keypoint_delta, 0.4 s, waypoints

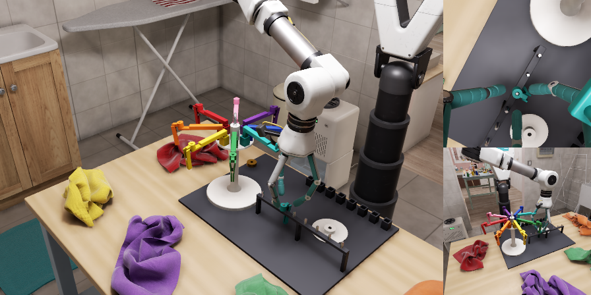R 149 700 867, -8 100 2, 74 5 67, 38, tips 0 -25 200, 22 13 199, -22 12 200. Base. Camera 803, 0 54 84, 100 0 0

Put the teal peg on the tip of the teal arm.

R498521500518501515483499484t500513500i489494500m512494500 B500500500
